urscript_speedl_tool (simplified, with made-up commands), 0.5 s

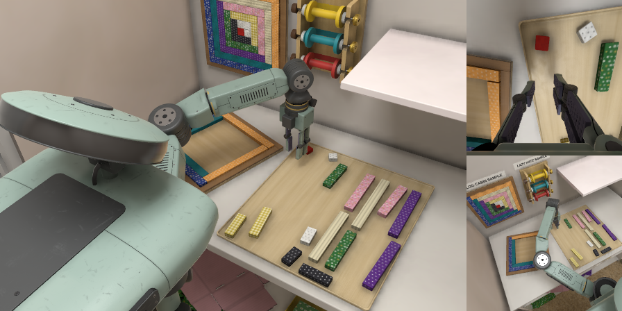R 132 873 1096, 0 100 1, 74 1 -68, 33. Base. Camera 939, -4 63 78, 100 6 0

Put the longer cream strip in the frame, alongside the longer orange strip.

speedl(in_tool([0.027, 0.271, 0.024, -0.01, 0.00, -0.14]), a=5)
rq_move(185)
set_base([0.000, 0.000, 0.000])
